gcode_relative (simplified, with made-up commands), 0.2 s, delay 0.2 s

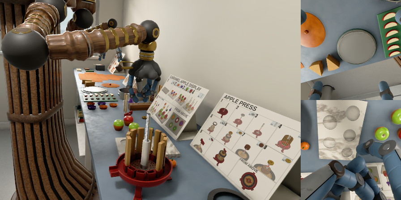R 504 -369 225, 0 11 -99, 39 91 11, 0, tips 0 34 119, 27 0 179, 0 27 179, 18 0 148. L 216 600 287, 0 0 -100, 71 -71 0, 195, tips 0 110 179, 110 0 179, 0 -110 179, -110 0 179. Base. Camera 495 -1229 479, 5 96 -28, 100 -2 9

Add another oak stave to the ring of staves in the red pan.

T1 G91 G1 X4.6 Y47.1 Z-4.1
T1 M100 (thumb) 0.0 0.3 1.5
